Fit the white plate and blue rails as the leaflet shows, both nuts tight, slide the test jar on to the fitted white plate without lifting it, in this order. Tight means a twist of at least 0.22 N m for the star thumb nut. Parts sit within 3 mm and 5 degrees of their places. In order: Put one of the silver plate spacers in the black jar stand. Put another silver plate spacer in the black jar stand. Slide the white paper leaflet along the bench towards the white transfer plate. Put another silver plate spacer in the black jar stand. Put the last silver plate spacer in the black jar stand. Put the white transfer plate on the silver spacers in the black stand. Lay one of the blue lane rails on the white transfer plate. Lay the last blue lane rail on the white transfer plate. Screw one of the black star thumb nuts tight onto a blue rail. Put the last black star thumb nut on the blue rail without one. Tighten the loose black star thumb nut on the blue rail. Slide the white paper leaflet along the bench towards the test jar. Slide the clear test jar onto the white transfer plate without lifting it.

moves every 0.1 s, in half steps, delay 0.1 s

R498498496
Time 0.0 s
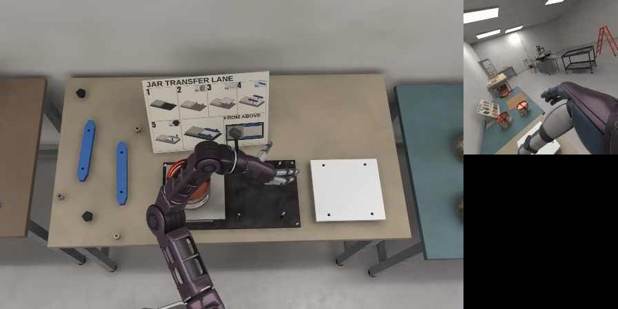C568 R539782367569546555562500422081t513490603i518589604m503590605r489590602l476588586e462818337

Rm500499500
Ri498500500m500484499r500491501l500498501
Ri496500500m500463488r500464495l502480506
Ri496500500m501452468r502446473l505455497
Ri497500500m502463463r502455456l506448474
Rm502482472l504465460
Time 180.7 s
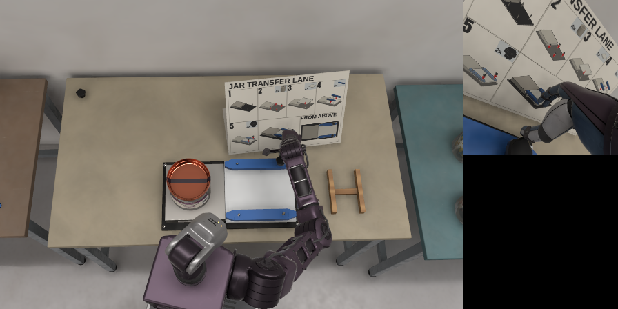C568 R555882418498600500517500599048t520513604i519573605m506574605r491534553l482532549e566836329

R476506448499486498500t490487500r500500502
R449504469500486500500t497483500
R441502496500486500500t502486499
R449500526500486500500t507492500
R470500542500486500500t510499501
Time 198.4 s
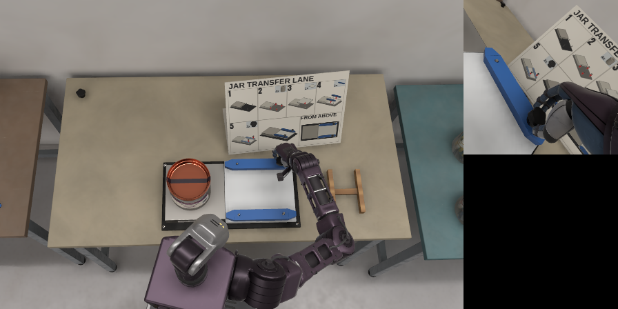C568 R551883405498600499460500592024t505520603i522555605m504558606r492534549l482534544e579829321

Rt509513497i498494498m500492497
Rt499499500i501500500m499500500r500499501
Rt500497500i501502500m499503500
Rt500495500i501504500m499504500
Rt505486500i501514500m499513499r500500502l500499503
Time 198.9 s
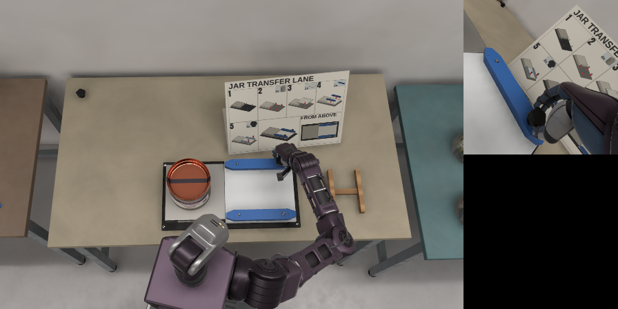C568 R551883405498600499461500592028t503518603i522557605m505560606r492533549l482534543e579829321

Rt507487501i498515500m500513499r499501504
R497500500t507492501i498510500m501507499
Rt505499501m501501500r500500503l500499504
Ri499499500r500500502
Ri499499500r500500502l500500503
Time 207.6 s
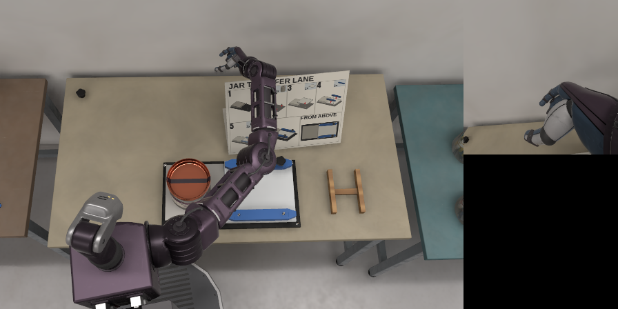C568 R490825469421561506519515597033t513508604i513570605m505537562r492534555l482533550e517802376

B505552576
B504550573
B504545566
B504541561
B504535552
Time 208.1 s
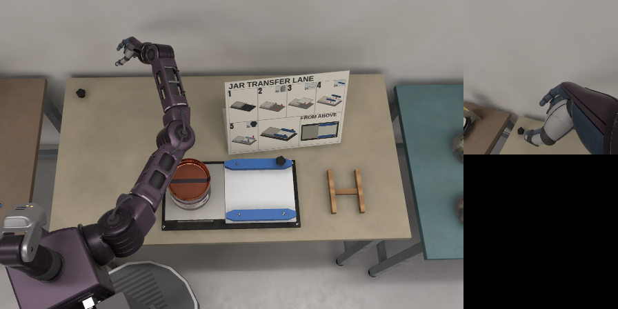C568 R410825470423561484491515599033t513508604i513570605m505537562r492534555l482533550e463802389

B504531545
B503524535
B502517525
B502510515
hold
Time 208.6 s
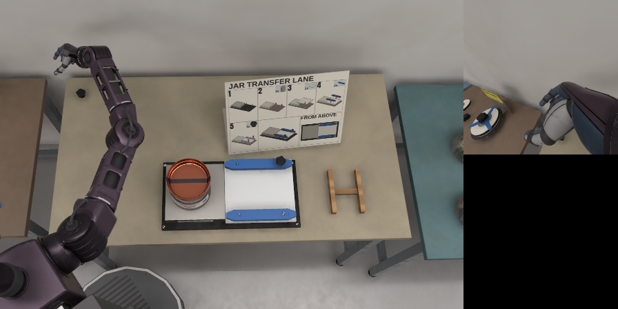C568 R367825462426561472476515596033t513508604i513570605m505537562r492534555l482533550e432802389

hold
hold
hold
hold
R497498495
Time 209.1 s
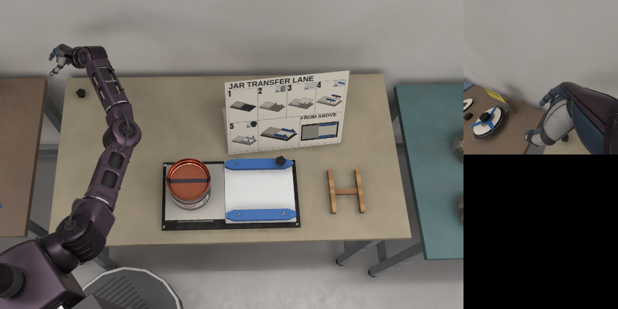C568 R366825462426561472475515596033t513508604i513570605m505537562r492534555l482533550e430802389

R501508496e500508500
R502520499e500522500
R500534498e500536500
R499544498e500546500
R499554496e500552500
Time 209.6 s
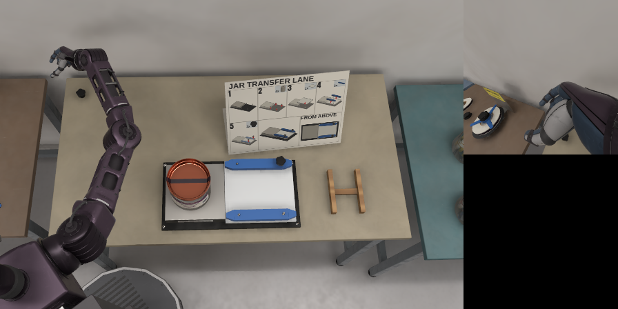C568 R366829461426561472475515596033t513508604i513570605m505537562r492534555l482533550e430806389

R499560496e499556498
R499552496e498552500
R499546496e498548500
R499542496e500544500
R499540496e500542500
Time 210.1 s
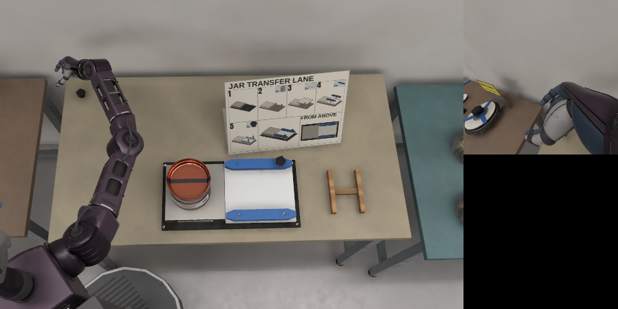C568 R366842461426561472475515596033t513508604i513570605m505537562r492534555l482533550e430819389

R501540496e500542500
R500538498e500540500
R500540498e500544500
R499544498e500548500
R499546496e500550500
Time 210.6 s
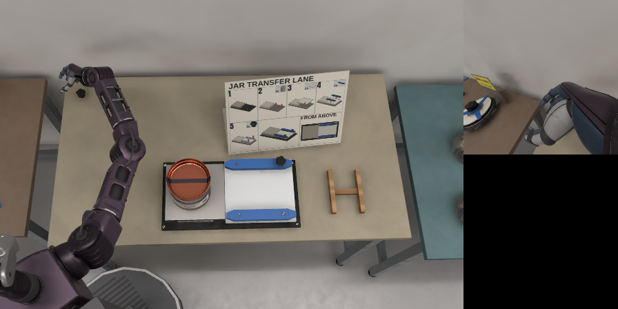C568 R366853461426561472475515596033t513508604i513570605m505537562r492534555l482533550e430830389

R499546496e500548500
R501538496e500544500
R500526498e500534502
R499512498
hold
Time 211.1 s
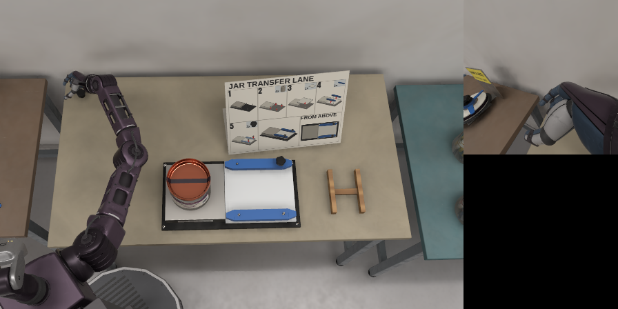C568 R366864461426561472475515596033t513508604i513570605m505537562r492534555l482533550e430841389

hold
hold
R501500496
hold
R504500501500504498500
R512504509499514496500
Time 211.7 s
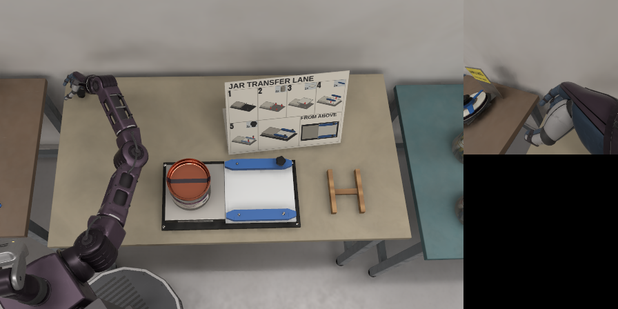C568 R366864461426561472475515596033t513508604i513570605m505537562r492534555l482533550e430842389

R518510519500524492500
R517518523501532488500
R515524522501536486500
R513530522503538486500
R512536519505538487500
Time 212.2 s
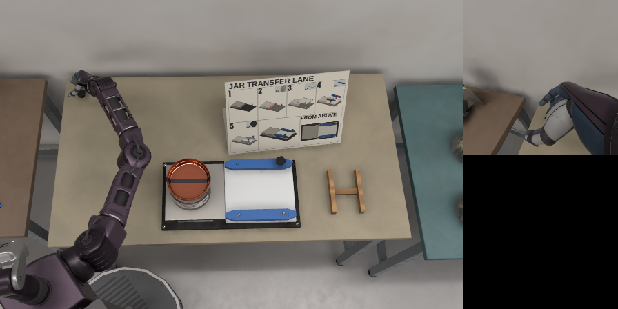C568 R369867466427566484493516599033t513508604i513570605m505537562r492534555l482533550e433841389

R510542517506538485500
R509546514508538485500
R507550512508536485500
R506552510509534486500
R506548510509532488500
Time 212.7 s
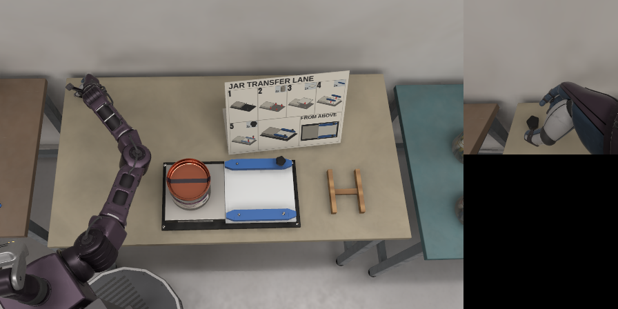C568 R372879472436575513530509595033t513508604i513570605m505537562r492534555l482533550e433844388

R503540507509526490500
R501530504508520494500
R502520500505512495500
R502510499
hold
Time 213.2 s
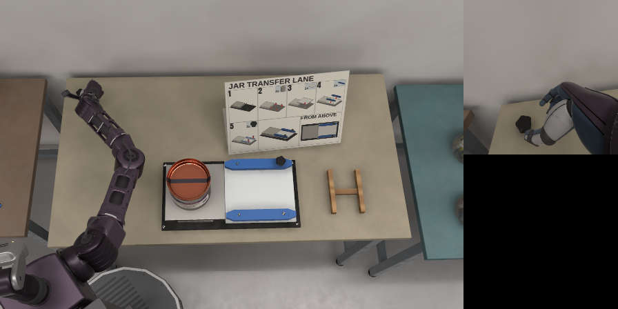C568 R374888475445579529548501588033t513508604i513570605m505537562r492534555l482533550e428849388

hold
hold
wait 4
R488514506502502500500
R477530511
R470540514
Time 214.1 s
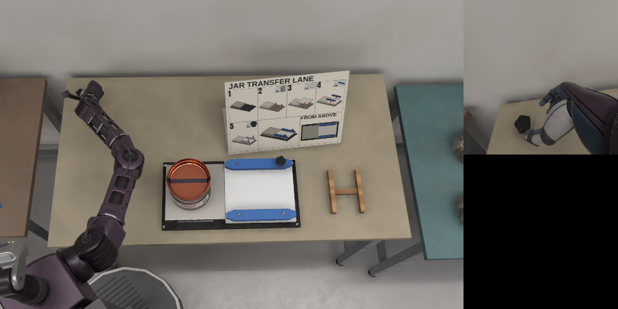C568 R374889475446579530549500587033t513508604i513570605m505537562r492534555l482533550e426850388

R474536513
R479530510
R484520507
R491510502
hold
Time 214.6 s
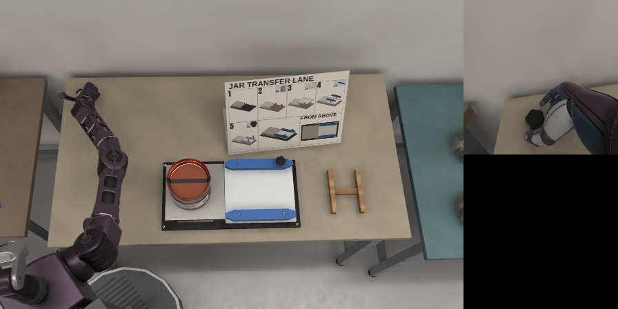C568 R367899479446579531549500587033t513508604i513570605m505537562r492534555l482533550e413852387

hold
hold
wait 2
Rt500507500i500495500
hold
Ri500495500
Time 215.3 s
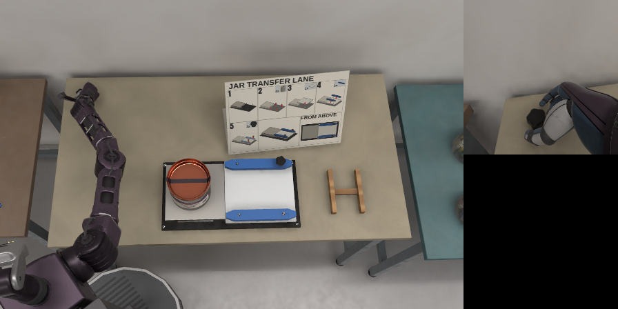C568 R367899479446579531550500587032t513509604i513569605m505537562r492534555l482533550e412852387

Rt500504500i500496500
Rt500504500i500496500
Ri500496500
Rt500504500i500496500
Rt500504500
Rt500503500i500498500
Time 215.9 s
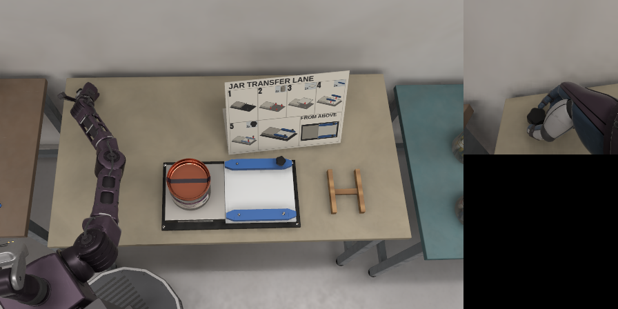C568 R367899479446579531550500587020t513517604i513562605m505537562r492534555l482533550e412852387

Rt500509498i501491498m500500498r500500499l500500498
R500490498t501515496i502485496m500500497r500500497
R500478498t501517496i502483496l501500498
R499462498t501518496i502483496m500500497l501500498
R499452496m500500497r500500498
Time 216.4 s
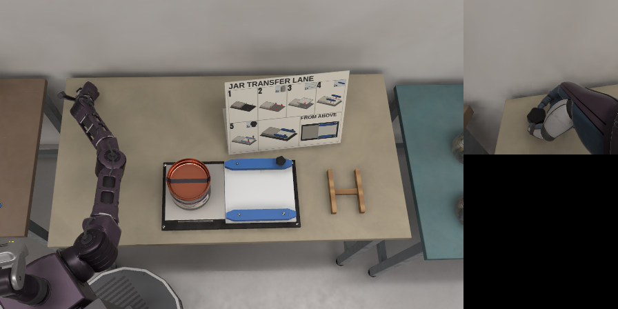C568 R367898479446579531550500587017t513519604i513560605m505537560r492534553l482533548e413852387

R499450496t501517495r500500498l500500498
R499456498i502483495m500500497r500500498l500500498
R500470498e511482507
R500484498m500500498r500500498l500501498
Rm500500498r500500498
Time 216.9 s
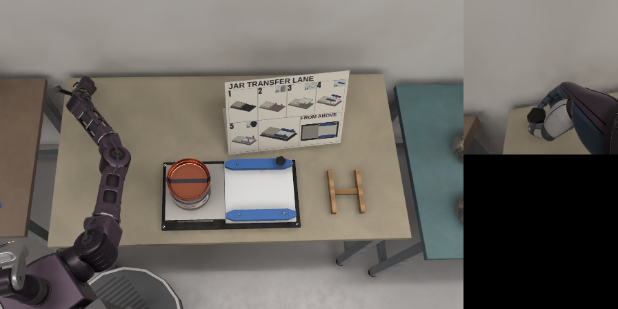C568 R367888479446579531550500587016t513520604i513560605m505537555r492533550l482533546e417848389

hold
hold
R503496488504490499500m500501499r500501499l500501499
R505492477509480496500
R510486467512470493500
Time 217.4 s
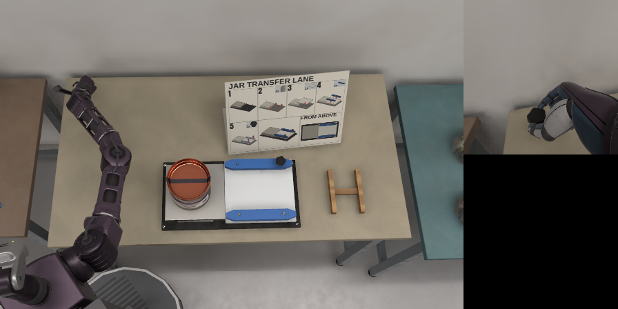C568 R367887479446578530548499588017t513520604i513560605m505537553r492534548l482534544e419848389

R512480458512466493500
R514472450512462493500t502517496r500501499l500500499
R515466444510462492500
R516460438510460492500
R516456430508460492500
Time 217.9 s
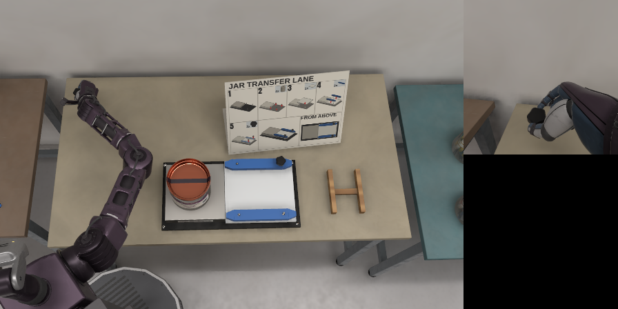C568 R370882469444579523521487597017t513519604i513560605m505538553r492535547l482535543e437846387

R520452424506462491500
R521450421504462491500
R520454423502464492500
R516462430499470494500
R513472444497478495500
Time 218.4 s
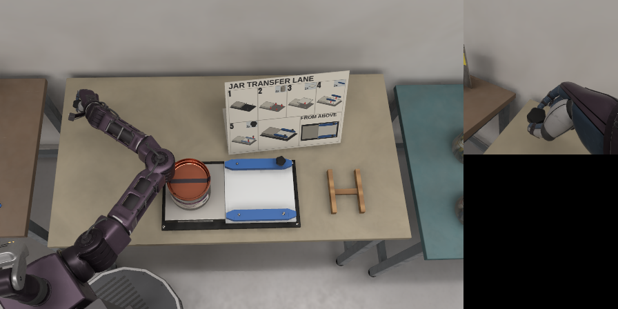C568 R375872452444582511492481598017t513519604i513560605m505538553r492535547l482535543e455837381

R510478459497484497500
R505488477498490500500
R500494490
hold
hold
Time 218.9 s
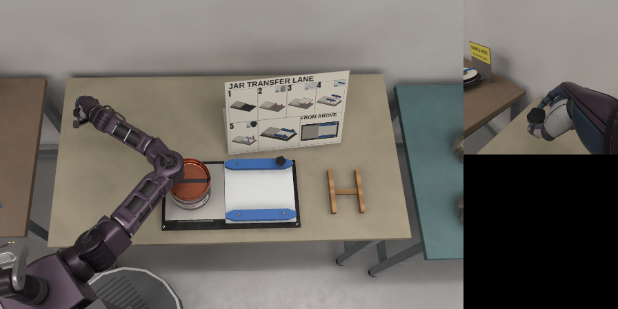C568 R378867442446584502477483596017t513519604i513560605m505538553r492535547l482535543e461832378

hold
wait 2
B497497498
B491493495
B485488492
B478482489
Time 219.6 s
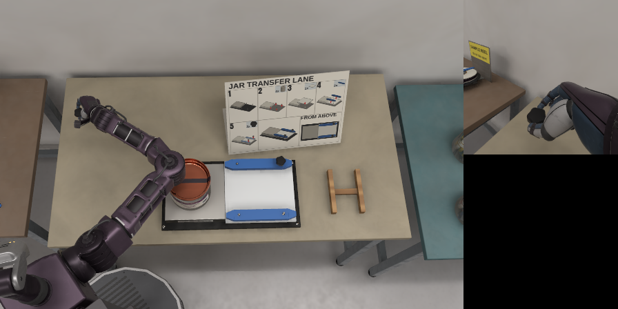C568 R380867442446584502477483596017t513519604i513560605m505538553r492535547l482535543e464832377

B472477485
B466473482
B462469480
B457466477
B454464475
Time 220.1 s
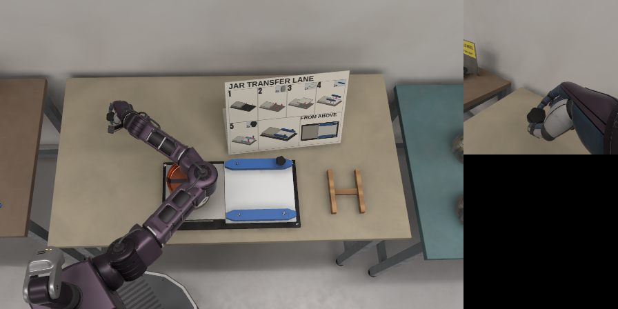C568 R406867438446584505482483597017t513519604i513560605m505538553r492535547l482535543e490832368

B450461473
B448458472
B447457472
B445456471
B444456470
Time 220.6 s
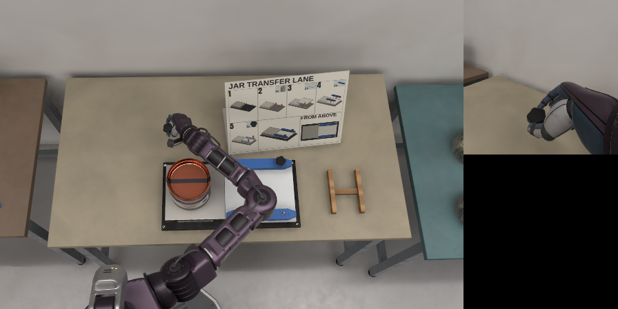C568 R460867426447584510493483598017t513519604i513560605m505538553r492535547l482535543e532832350

B446458471
B447458472
B449460473
B452462474
B456465477
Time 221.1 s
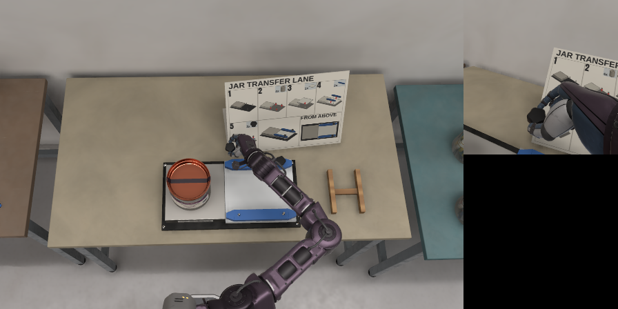C568 R513867409448584516504483598017t513519604i513560605m505538553r492535547l482535543e576832325

B460468479
B465471481
B471476484
B476480487
B482485490
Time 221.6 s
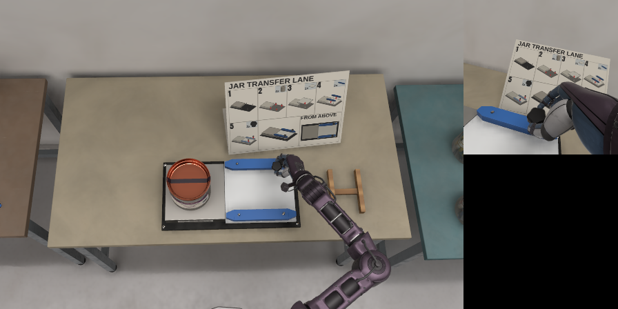C568 R549867393449584520511483598017t513519604i513560605m505538553r492535547l482535543e605832304

B488491494
B494496497
hold
hold
hold
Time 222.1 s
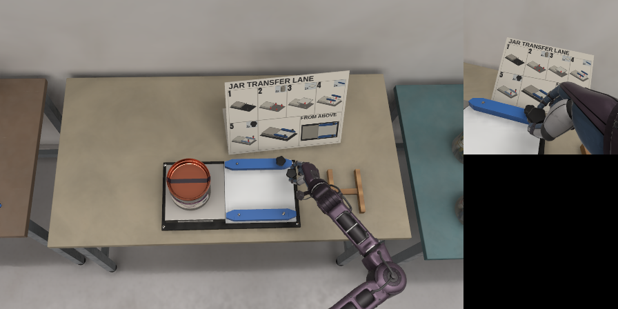C568 R558867388450584522513483598017t513519604i513560605m505538553r492535547l482535543e612832298

Rt502518495i501484496r499501500
hold
hold
hold
R489492477498492500500
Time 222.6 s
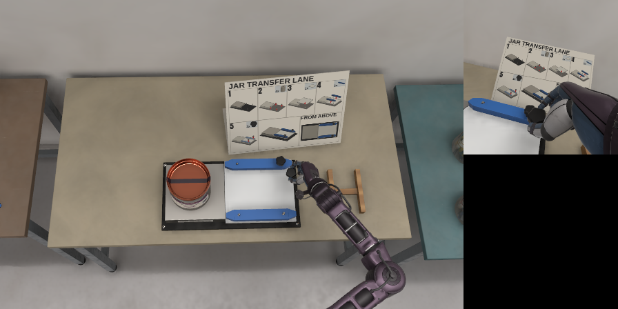C568 R558867388450584521513483598017t514520604i512560605m505538553r491536547l482535543e612832298

R483486452494484499500
R483488428490478501500
R485500415488474504500
R489518413487472508500
R490534421485474510500
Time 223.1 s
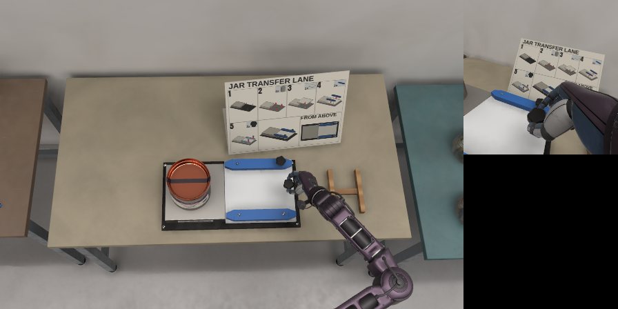C568 R555865376447584510500488599017t514520604i512560605m505538553r491536547l481535543e616828292

R493544438485482510500
R494546456487486510500
R494542471489490508500
R495534482493494507500t500517495i503483495
R497520490
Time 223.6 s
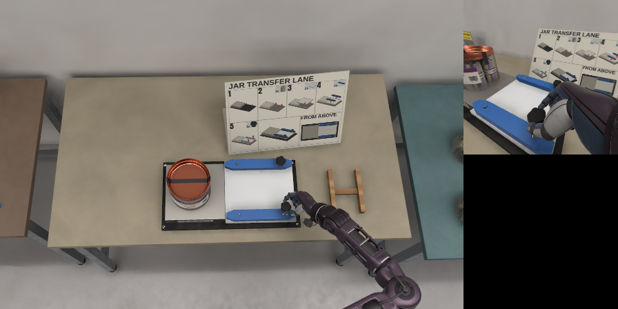C568 R554875361440580492485498599017t514520604i512560605m505538553r491536547l481535543e619825287

hold
hold
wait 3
R496500501
hold
hold
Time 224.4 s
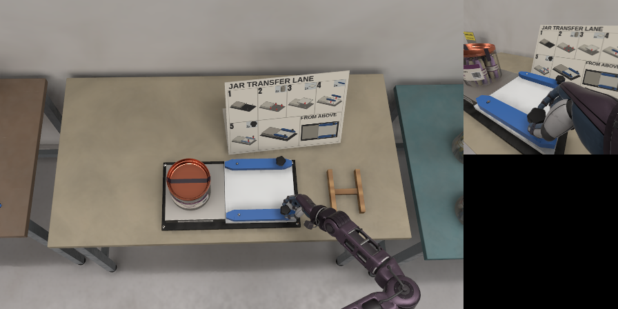C568 R553878360439579491484500599017t513520604i513560605m505538553r491536547l481535543e619826287

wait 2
R498500498
R497502496500500498500
R497506496
R498510498
R498512500
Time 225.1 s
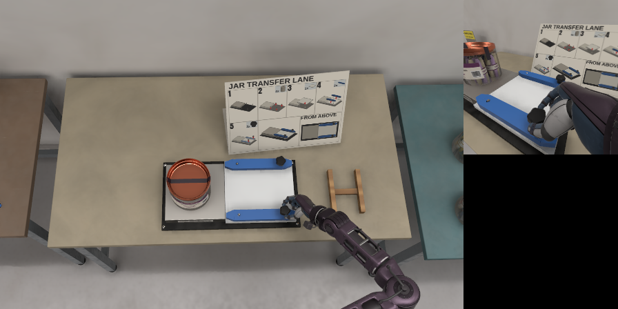C568 R553879360439579491484500599017t513520604i513560605m505538553r491536547l481535543e619826287

R498510500
R498510498
R498508498
hold
hold
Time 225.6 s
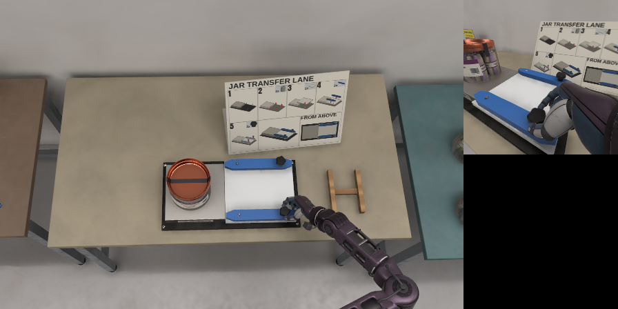C568 R553881360439579491484500599017t513519604i513559605m505538553r491536547l481535543e619827288

hold
R498502498t500509498i501492498
Rt500501500i500499500
Rt500498500i500502500
R500498500t500496500i500504500
R512482502t500489500i500510500m500499502r500500501l500500501
R525460504i500511500m500499505r500500503l501498504
R531446503i500506500m500498506r500499503l500499503
R529446504t499498500m500499506r500498505l501499505
